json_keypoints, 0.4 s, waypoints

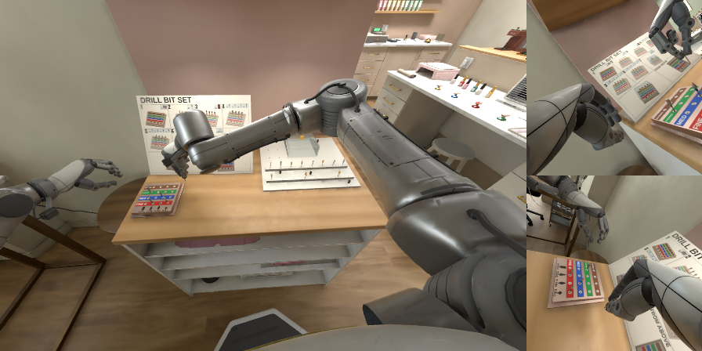R 608 145 102, 5 4 -100, 74 67 6, 0, tips 17 42 134, 18 58 136, 7 47 74, -11 44 66. L 669 382 76, 47 -33 -82, -67 47 -57, 15, tips 16 -35 134, 24 -66 136, 6 -66 135, -11 -67 131. Base. Head -14 45. Camera 134 -17 517, 68 -17 -71, -24 -97 0
{"right": {"points": [602.1, 139.2, 221.7, 600.1, 137.8, 101.3, 614.9, 151.2, 102.6], "thumb": [17.2, 42.1, 134.0], "index": [17.9, 58.3, 135.9], "middle": [6.7, 46.8, 73.9], "ring": [-10.9, 44.4, 65.7]}, "left": {"points": [613.3, 421.7, 174.2, 657.9, 390.2, 65.9, 681.0, 373.8, 85.7], "thumb": [16.0, -35.2, 134.1], "index": [24.4, -65.8, 135.6], "middle": [6.4, -66.1, 135.4], "ring": [-11.1, -66.9, 131.3]}, "base": [0.0, 0.0, 0.000], "head": [-0.244, 0.785]}

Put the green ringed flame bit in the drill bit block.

{"right": {"points": [608.0, 219.8, 198.8, 606.8, 218.5, 78.4, 623.4, 230.1, 79.8], "thumb": [18.0, 46.9, 133.3], "index": [18.5, 54.0, 134.5], "middle": [6.7, 46.8, 74.5], "ring": [-10.9, 44.4, 65.6]}, "left": {"points": [613.2, 421.8, 174.1, 657.9, 390.2, 65.9, 680.9, 373.9, 85.6], "thumb": [15.5, -34.6, 134.9], "index": [24.4, -66.0, 135.6], "middle": [6.3, -66.1, 135.9], "ring": [-11.2, -67.7, 131.4]}, "head": [-0.242, 0.784]}
